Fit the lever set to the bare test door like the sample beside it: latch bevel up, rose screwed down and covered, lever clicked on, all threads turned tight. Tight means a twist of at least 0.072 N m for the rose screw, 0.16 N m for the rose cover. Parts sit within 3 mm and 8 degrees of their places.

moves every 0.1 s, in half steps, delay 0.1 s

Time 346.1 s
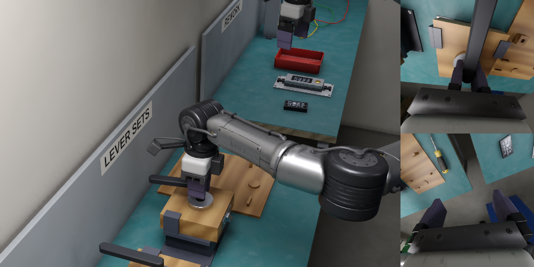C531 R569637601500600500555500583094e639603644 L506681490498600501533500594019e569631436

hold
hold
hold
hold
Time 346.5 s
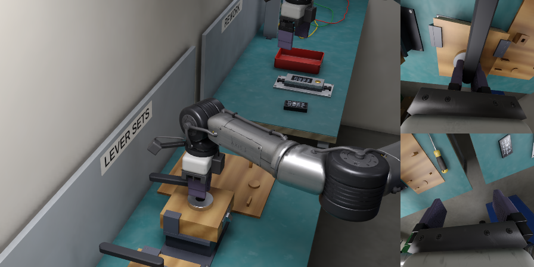C531 R570637601500600500555500583094e639603644 L507680490498600501533500594019e569631436

L504500498
L504502498498500496511
hold
hold
L504502498500500498500
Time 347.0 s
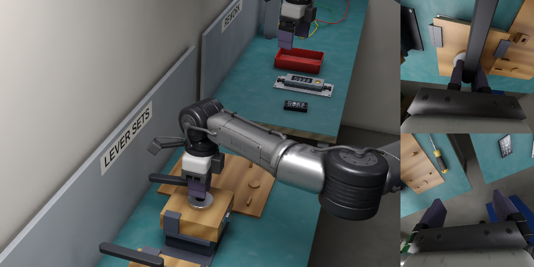C531 R570637601500600500555500583094e639603644 L507680490500600500533500594029e569631436

hold
hold
hold
hold
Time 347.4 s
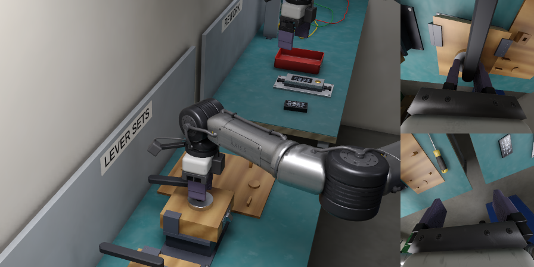C531 R570637601500600500555500583094e639603644 L507680490500600500533500594030e569631436

L498484500
L496468502
L494460502
L496466500
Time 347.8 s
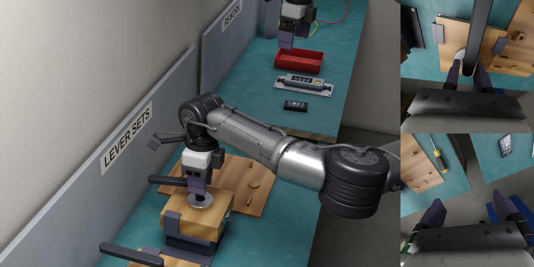C531 R570637601500600500555500583094e639603644 L506674490500600500533500594030e569630437

L498480500
L500494500
hold
L500500502500500500470
hold
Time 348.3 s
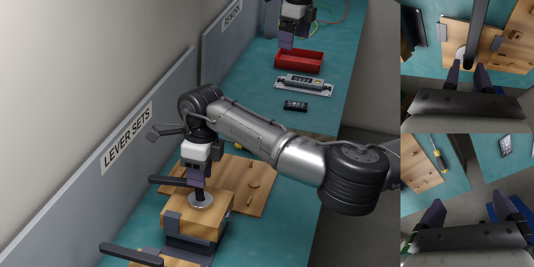C531 R570637601500600500555500583094e639603644 L506672490500600500533500594030e568629437

hold
hold
hold
hold
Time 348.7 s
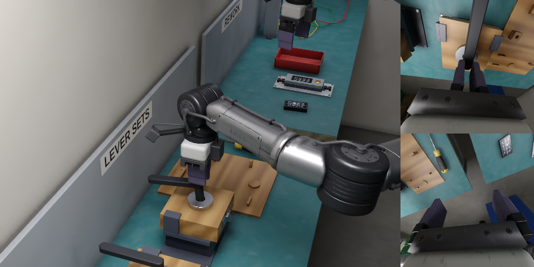C531 R570637601500600500555500583094e639603644 L506672490500600500533500594005e568629437

hold
hold
L500506500
L500510500
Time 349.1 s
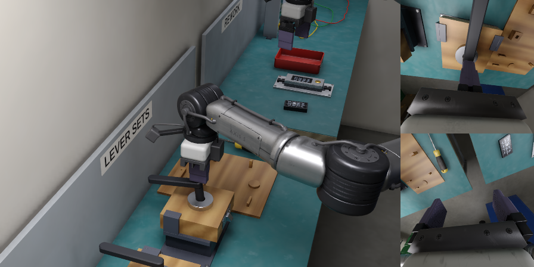C531 R570637601500600500555500583094e639603644 L506672490500600500533500594000e568629437

L500512498
L500512498
L502510498
L506510498
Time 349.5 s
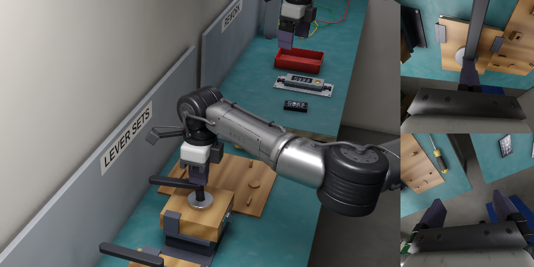C531 R570637601500600500555500583094e639603644 L506673490500600500533500594000e568629437

L508510498
L508510498
L508510498
L506510498
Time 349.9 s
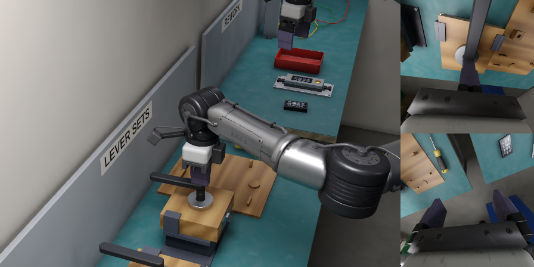C531 R570637601500600500555500583094e639603644 L507673490500600500533500594000e569630436

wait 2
L504512498
L504516498
L506520500
L506524500
